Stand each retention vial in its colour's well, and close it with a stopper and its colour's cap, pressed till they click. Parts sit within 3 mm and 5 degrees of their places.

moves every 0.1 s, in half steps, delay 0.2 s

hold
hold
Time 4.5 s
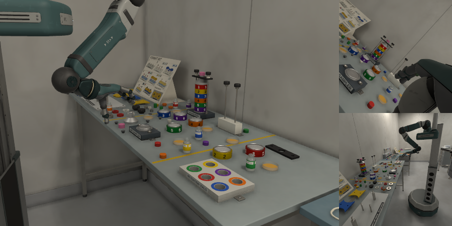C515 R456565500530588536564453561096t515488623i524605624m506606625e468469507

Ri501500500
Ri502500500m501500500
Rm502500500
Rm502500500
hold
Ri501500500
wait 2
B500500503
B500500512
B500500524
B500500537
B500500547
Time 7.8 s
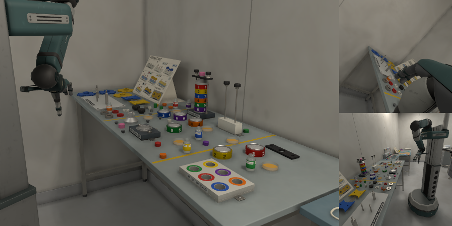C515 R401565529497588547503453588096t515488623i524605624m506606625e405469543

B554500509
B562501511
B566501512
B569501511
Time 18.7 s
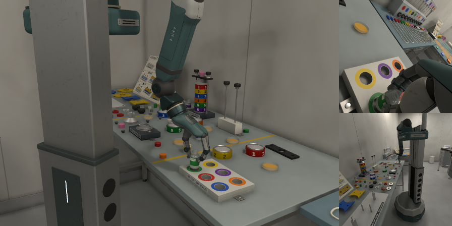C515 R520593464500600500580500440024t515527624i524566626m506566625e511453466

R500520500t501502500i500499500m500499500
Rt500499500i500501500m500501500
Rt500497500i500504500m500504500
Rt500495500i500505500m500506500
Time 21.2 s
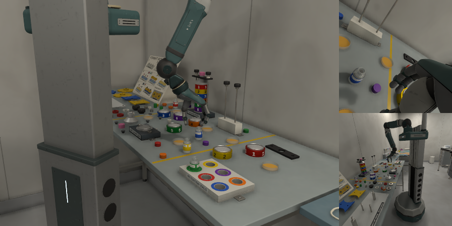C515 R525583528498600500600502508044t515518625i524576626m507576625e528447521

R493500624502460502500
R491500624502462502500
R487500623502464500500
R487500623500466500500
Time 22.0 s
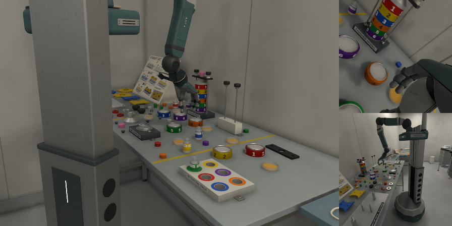C515 R522583576497600497582504557044t515518625i524576626m507576625e514442564

R483500621500474500500
R485500621500476502500
R485498621500478502500
R484498619500480500500
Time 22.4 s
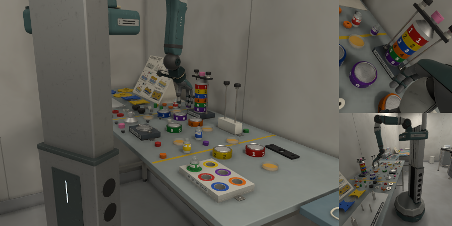C515 R519583601497600496569505572044t515518625i524576626m507576625e503441577

R484500619502482500500
R486500619500484500500
R485500621500484500500
R486498619500484500500
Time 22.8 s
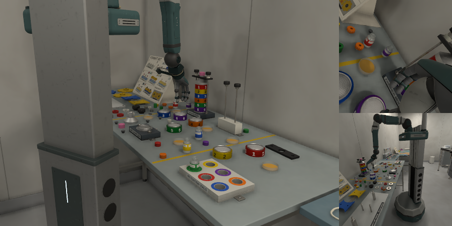C515 R516583628497600495557506582044t515518625i524576626m507576625e492444587

R484500617500486500500
R486500619500486500500
R486502619500488500500
R486508613500490500500
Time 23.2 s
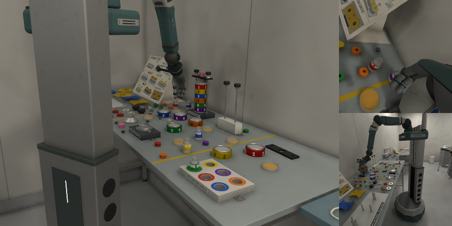C515 R513583653497600494548507588044t515518625i524576626m507576625e485451592

R488518591500492500500
R492526564502494500500
R495518534
R499508512
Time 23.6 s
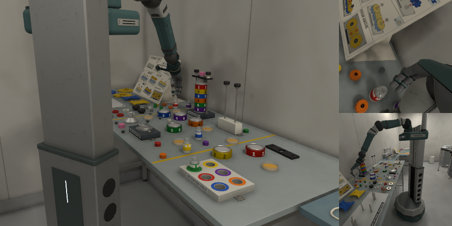C515 R511586672497600493542508590044t515518625i524576626m507576625e479466594

hold
hold
R503514506
R507528513t500504500i500496500m500496500
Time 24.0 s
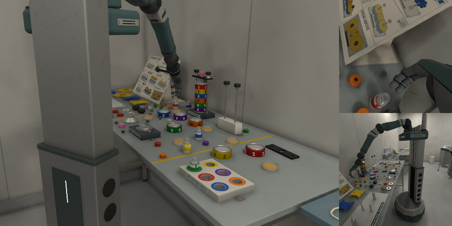C515 R511587673497600494542507591044t515518625i524576626m507576625e479469594

R505542510t500506499i499497499m500498499
R502544504t500503500i500496500m500497500
R500540500t500504500i500497500m500499500
R500526500t500499500i500501500m500501500
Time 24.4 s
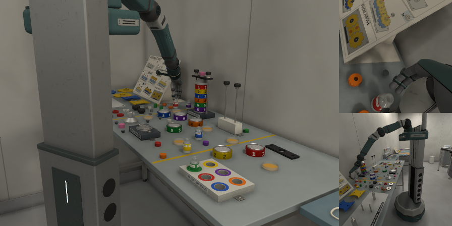C515 R512594675497600493542507591037t515522624i524573625m507573625e478477593

R500514500t500499500i500500499m500499500
Ri500501500
Ri500499500
Rt500505500i500496500m500496500
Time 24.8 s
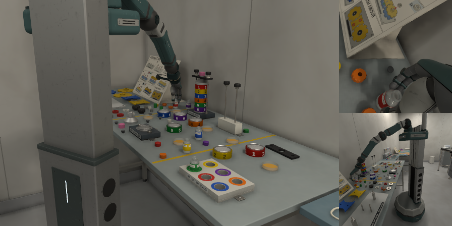C515 R512598675497600494542507591036t515522624i524572625m506573625e477486590

Ri500495500m500495500
Ri500496500
Rt500504500i500496500m500495500
Rt500504500i500495500m500495500
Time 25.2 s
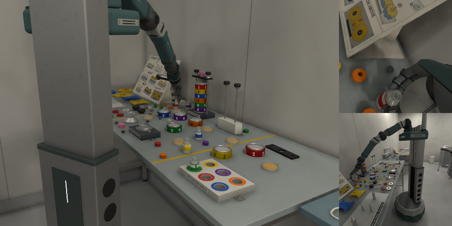C515 R512598675497600494542507591028t515525624i524568625m506568625e477487590

Rt500499500m500501500
Rt500504499i500499500m500499499
Rt500508498i499499499m500498499
Rt501511498i499498499m500496499
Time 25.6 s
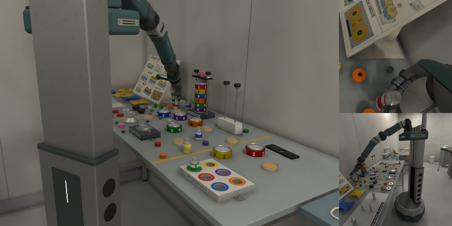C515 R512598675497600494542507591026t515525625i524565626m506566625e477487590

Rt501507498m500497499
Rt500507499i500496499m500496499
hold
hold
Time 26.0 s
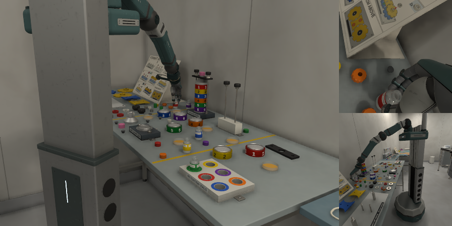C515 R512598675497600494542507591024t516527624i524567625m507566625e477487590

R502472500t500508498i499496499
R502440496m500496499
R504414478500502500500t501509497m499495498
R502412450498504500500t501509498i499495499
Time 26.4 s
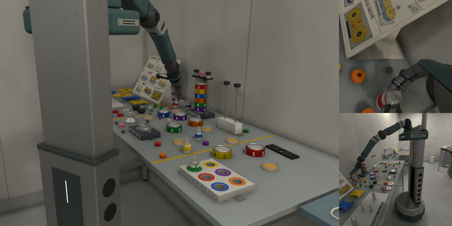C515 R512593675497600494542506591024t515528624i524566625m507566625e478478592

R505432422498506500500t501510498
R507458400498508500500
R508484386498510502500
R510494382500512502500
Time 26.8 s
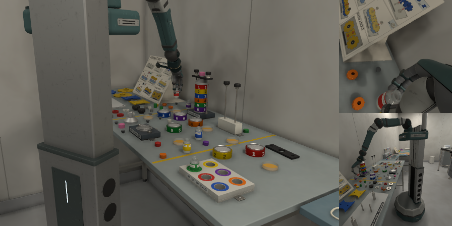C515 R513579661497600494545506589023t516528624i524566625m506566625e482451593

R508500382500514500500
R510500384500514500500
R510502384498514500500
R510502382498514502500
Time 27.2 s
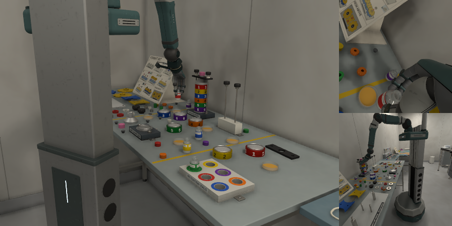C515 R514578637497600495553506584023t516528624i524566625m506566625e488441589

R510500382498516500500
R510500382500518500500
R512500383500520500500
R510502382498520500500
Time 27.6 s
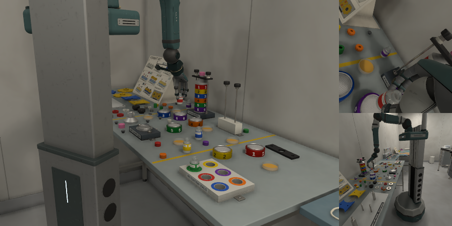C515 R515578617496600495561506579023t516528624i524566625m506566625e494437584

R510502384498522502500
R510500382500524500500
R512500381500526500500
R512500381498528500500
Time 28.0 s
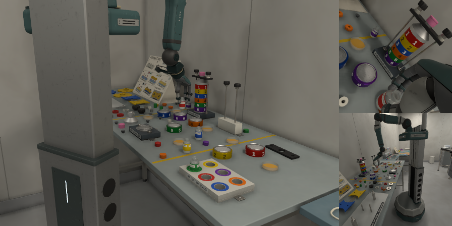C515 R517579593495600496573506568023t516528624i524566625m506566625e502436576

R512502383498530500500
R510502382500530500500t500509498
R510500380500534500500
R510500380500536500500
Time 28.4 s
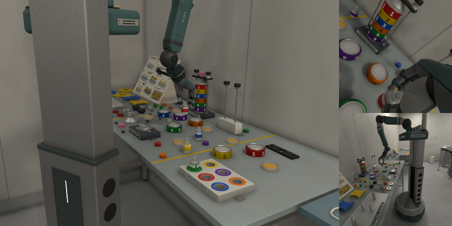C515 R519579567494600497586506550023t516528624i524566625m506566625e516438560

R510500380498536500500
R510500382498538500500
R510500384498538500500
R508500384498538500500
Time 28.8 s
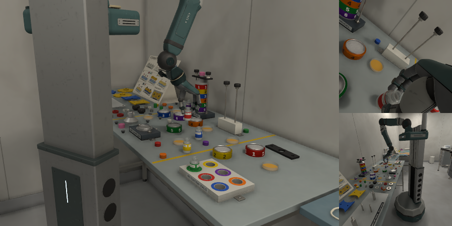C515 R521578543494600499596506526023t515528624i524566625m506566625e524440540

R508500386498540500500
R508500386500540498500
R508500386498540500500
R508500384498538500500
